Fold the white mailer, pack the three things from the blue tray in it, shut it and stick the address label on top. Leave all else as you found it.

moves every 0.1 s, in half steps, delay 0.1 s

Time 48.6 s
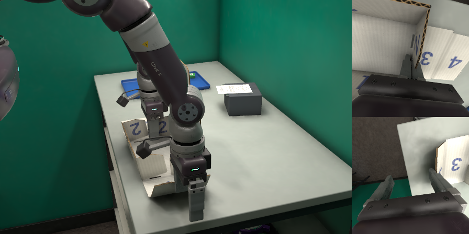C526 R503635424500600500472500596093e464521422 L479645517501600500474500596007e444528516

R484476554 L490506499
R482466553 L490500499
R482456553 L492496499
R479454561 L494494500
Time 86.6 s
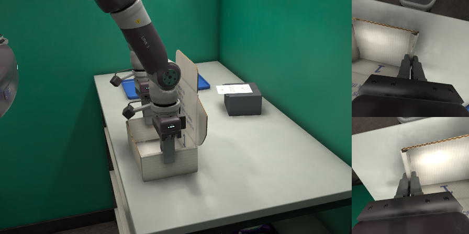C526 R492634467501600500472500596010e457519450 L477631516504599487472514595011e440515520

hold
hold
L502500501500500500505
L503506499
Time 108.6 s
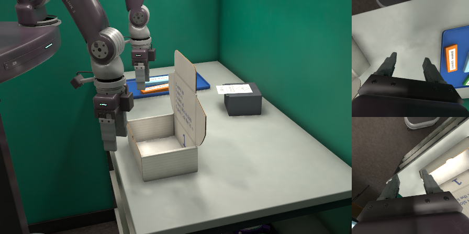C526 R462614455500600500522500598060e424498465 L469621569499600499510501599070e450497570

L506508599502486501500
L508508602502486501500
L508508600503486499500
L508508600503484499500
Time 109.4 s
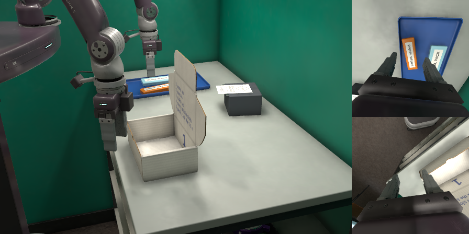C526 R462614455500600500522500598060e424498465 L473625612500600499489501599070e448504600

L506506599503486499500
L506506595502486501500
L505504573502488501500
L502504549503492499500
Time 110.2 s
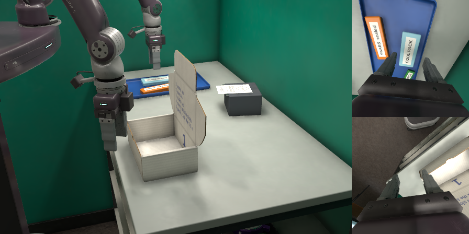C526 R462614455500600500522500598060e424499464 L475627639500600500476500597070e445512615

L498498499
hold
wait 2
L497496497
L497496495
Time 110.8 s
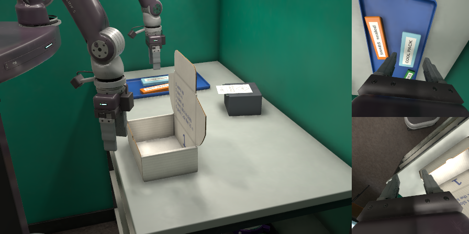C526 R462614455500600500522500598060e424499465 L475627639500600500476500597070e445513615

hold
hold
hold
L501518496
L507538492
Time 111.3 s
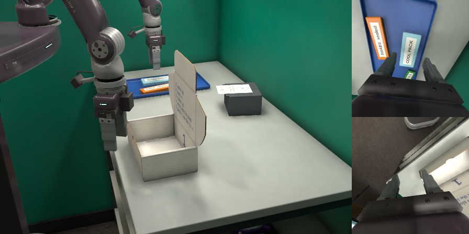C526 R462614455500600500522500598060e424499465 L475627639500600500476500597070e445512615

L507548492
L504548495
L499544496
L497536497
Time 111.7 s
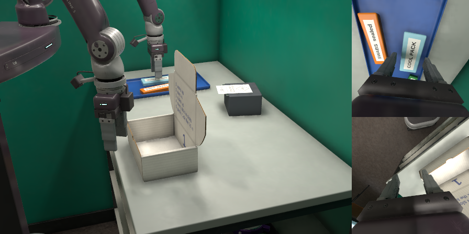C526 R462614455500600500522500598060e424499465 L477636638500600500476500597070e448521616

L496524499
L498516499
hold
L498500499
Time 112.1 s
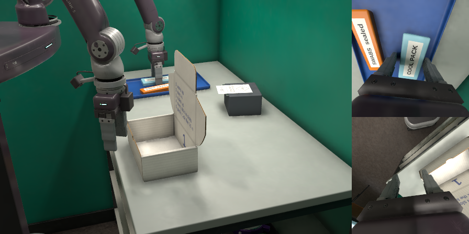C526 R462614455500600500522500598060e424498465 L477643638500600500476500597070e449526617

hold
L496498499500500500495
hold
L498498499500500500495
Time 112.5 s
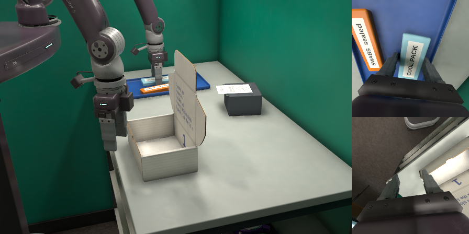C526 R462614455500600500522500598060e424499465 L477644638500600500476500597065e449527617

hold
L499496497500500500495
hold
L498496499501500498495
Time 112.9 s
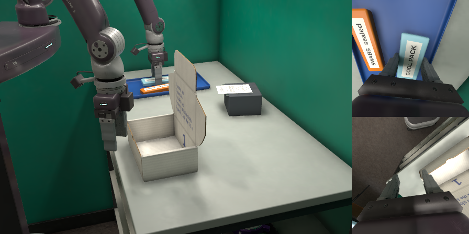C526 R462614455500600500522500598060e424499465 L477644638500600500476500597058e449527617

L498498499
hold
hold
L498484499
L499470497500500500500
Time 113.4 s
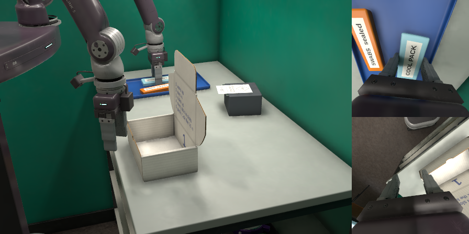C526 R462614455500600500522500598060e424499465 L477644638500600500476500597058e449527617

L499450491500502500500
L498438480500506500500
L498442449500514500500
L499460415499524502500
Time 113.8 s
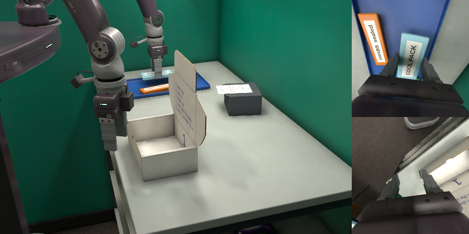C526 R462614455500600500522500598060e424499464 L477635636501600500477500597058e447518615

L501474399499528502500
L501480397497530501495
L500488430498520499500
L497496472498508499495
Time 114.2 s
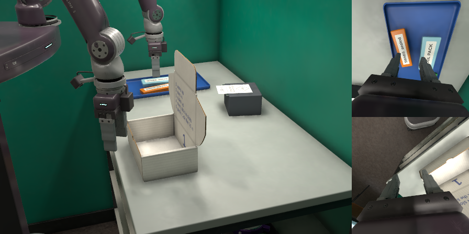C526 R462614455500600500522500598060e424499465 L477629619500600501493499600051e450509603

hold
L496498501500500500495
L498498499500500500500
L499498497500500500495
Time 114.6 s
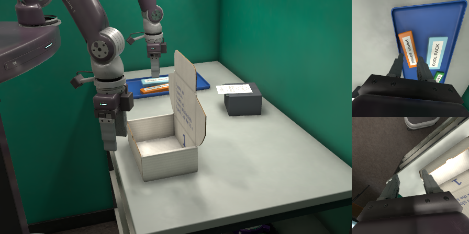C526 R462614455500600500522500598060e424498465 L477628613500600500500500600038e450508601

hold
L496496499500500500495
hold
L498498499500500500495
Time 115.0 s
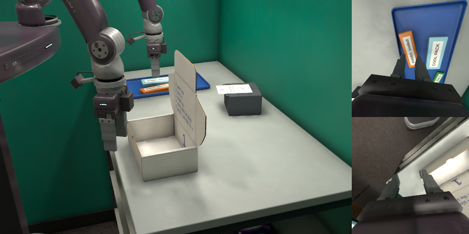C526 R462614455500600500522500598060e424499465 L477628613500600500500500600028e450508600

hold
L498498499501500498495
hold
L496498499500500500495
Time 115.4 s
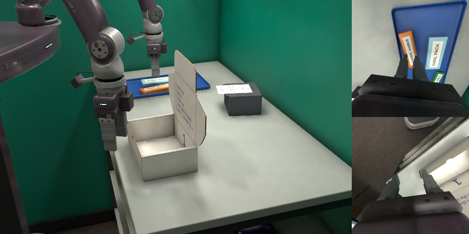C526 R462614455500600500522500598060e424499465 L477628613500600500500500600018e450508601

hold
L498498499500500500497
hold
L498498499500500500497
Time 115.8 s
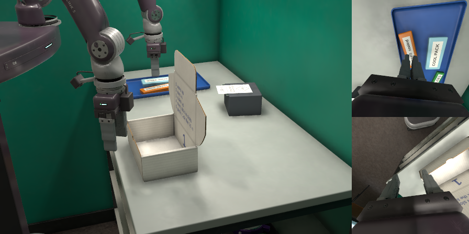C526 R462614455500600500522500598060e424499465 L477628613500600500500500600009e450508601

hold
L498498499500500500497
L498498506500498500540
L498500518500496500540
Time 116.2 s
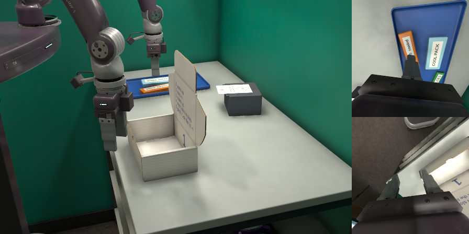C526 R462614455500600500522500598060e424499465 L477628613500600500500500600000e450508601

L496506537500490500540
L498510556500484500534
L498512569500480500500
L496512573500480500500
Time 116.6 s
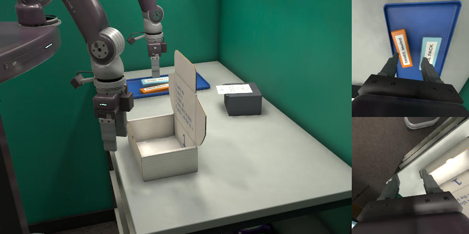C526 R462614455500600500522500598060e424498465 L477629621500600500493500600074e449511606

L497510564503484499500
L497508546503488499500
L497504527502492501500
hold
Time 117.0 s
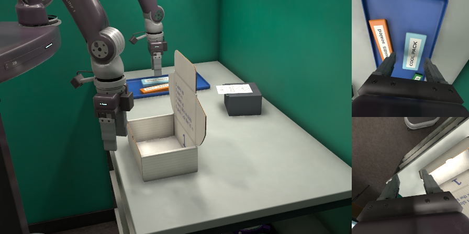C526 R462614455500600500522500598060e424499465 L477632634500600500481500598074e447516613

hold
L499496497501500498500
hold
hold
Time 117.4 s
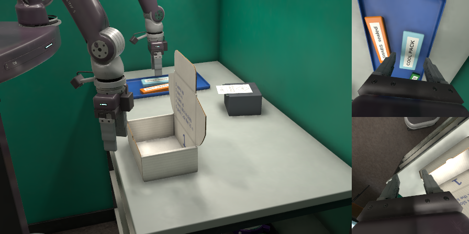C526 R462614455500600500522500598060e424499464 L477632636500600500479500598074e447516614

L498510499500500500503
L499524497
L497530497
L497530497
